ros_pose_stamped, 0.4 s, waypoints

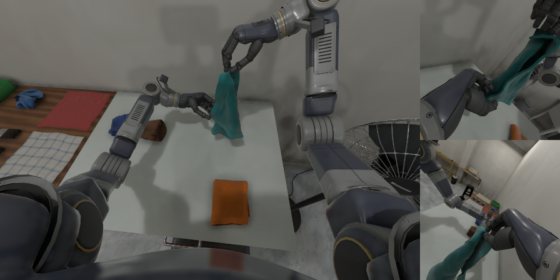R 524 -19 1167, -15 40 -91, -3 91 40, 0, tips 20 44 122, 20 61 126, 4 53 124, -13 52 121, -28 53 110. L 515 35 982, -58 -75 -31, -79 62 0, 26, tips 15 -27 124, 21 -68 125, 4 -69 125, -13 -66 122, -28 -67 109. Base. Head 5 57. Camera 105 6 1432, 54 5 -84, 9 -100 0
right_pose: {position: {x: 0.5244, y: -0.0193, z: 1.1668}, orientation: {x: 0.030, y: -0.976, z: -0.205, w: 0.073}}
right_gripper: {position: 0.0000}
right_thumb: {thumb_x: 0.0196, thumb_y: 0.0440, thumb_z: 0.1219}
right_index: {index_x: 0.0200, index_y: 0.0606, index_z: 0.1259}
right_middle: {middle_x: 0.0040, middle_y: 0.0530, middle_z: 0.1237}
right_ring: {ring_x: -0.0130, ring_y: 0.0519, ring_z: 0.1212}
right_little: {little_x: -0.0278, little_y: 0.0533, little_z: 0.1095}
left_pose: {position: {x: 0.5148, y: 0.0354, z: 0.9822}, orientation: {x: 0.355, y: -0.729, z: 0.257, w: 0.526}}
left_gripper: {position: 0.0264}
left_thumb: {thumb_x: 0.0152, thumb_y: -0.0269, thumb_z: 0.1240}
left_index: {index_x: 0.0210, index_y: -0.0676, index_z: 0.1252}
left_middle: {middle_x: 0.0045, middle_y: -0.0690, middle_z: 0.1249}
left_ring: {ring_x: -0.0127, ring_y: -0.0657, ring_z: 0.1218}
left_little: {little_x: -0.0280, little_y: -0.0674, little_z: 0.1094}
base: {forward: 0.0000, left: 0.0000, turn_left: 0.000}
head: {pan: 0.086, tilt: 0.994}

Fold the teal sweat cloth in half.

right_pose: {position: {x: 0.5244, y: -0.0193, z: 1.1669}, orientation: {x: 0.030, y: -0.976, z: -0.205, w: 0.073}}
right_thumb: {thumb_x: 0.0180, thumb_y: 0.0606, thumb_z: 0.1145}
right_index: {index_x: 0.0198, index_y: 0.0442, index_z: 0.1198}
right_middle: {middle_x: 0.0043, middle_y: 0.0494, middle_z: 0.1218}
right_ring: {ring_x: -0.0130, ring_y: 0.0518, ring_z: 0.1212}
left_pose: {position: {x: 0.5101, y: 0.0336, z: 0.9811}, orientation: {x: 0.356, y: -0.729, z: 0.257, w: 0.526}}
left_gripper: {position: 0.0173}
left_thumb: {thumb_x: 0.0145, thumb_y: -0.0307, thumb_z: 0.1244}
left_index: {index_x: 0.0210, index_y: -0.0626, index_z: 0.1260}
left_middle: {middle_x: 0.0035, middle_y: -0.0654, middle_z: 0.1251}
left_ring: {ring_x: -0.0127, ring_y: -0.0603, ring_z: 0.1218}
left_little: {little_x: -0.0270, little_y: -0.0620, little_z: 0.1094}
